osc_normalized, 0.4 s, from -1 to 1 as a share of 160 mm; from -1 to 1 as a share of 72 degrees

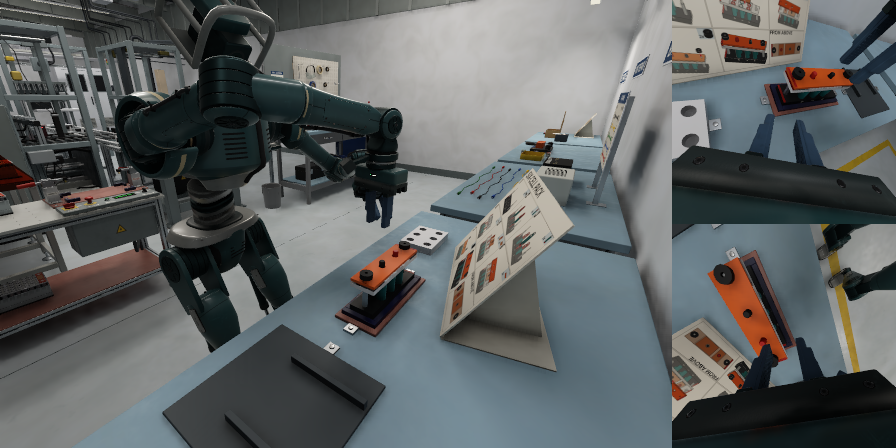R 499 -20 170, 0 0 -100, -94 34 0, 33. L 461 125 124, 55 -59 -59, -61 -77 19, 28. Base. Camera 714 -645 428, -42 82 -38, 89 46 1

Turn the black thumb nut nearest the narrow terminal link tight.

[-0.307, -0.226, 0.107, 0.000, 0.000, 0.000, 0.39, 0.000, 0.000, 0.000, 0.000, 0.000, 0.000, 0.49, 0.000, 0.000, 0.000]
